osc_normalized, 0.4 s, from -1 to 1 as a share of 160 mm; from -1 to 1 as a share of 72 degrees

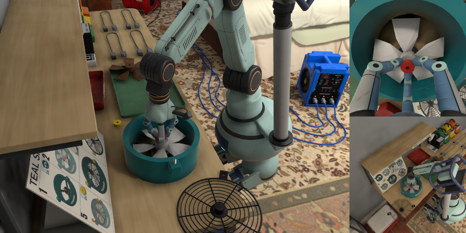R 358 232 88, -3 -2 -100, 95 32 -4, 23, tips 0 -19 146, 17 10 145, -17 10 146. Base. Camera 529 974 772, -22 -75 -62, -96 27 1

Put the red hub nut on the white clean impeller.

[0.004, 0.000, -0.003, 0.005, -0.006, -0.707, 0.88, 0.000, 0.000, 0.000, 0.000, 0.000, 0.000, 0.000, 0.000, 0.000, 0.000, 0.000, 0.000]
